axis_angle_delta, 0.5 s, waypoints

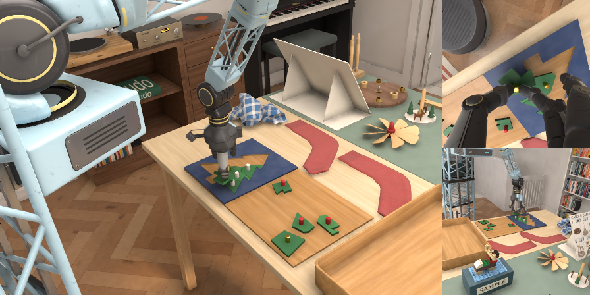R 634 100 78, 4 3 -100, 80 60 5, 7, tips 0 -16 175, 30 95 176, 0 14 177, -30 97 175. Camera -253 -632 861, 66 55 -52, 59 -80 -9

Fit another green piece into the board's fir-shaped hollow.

position: 2.4 5.7 -1.9; rotation: -0.01 -0.03 -1.00 12.6; gripper: 0.0; thumb: 0.0 2.4 -1.2; index: 0.0 0.0 -0.1; middle: 0.0 -3.7 -2.2; ring: 0.0 -0.3 0.1
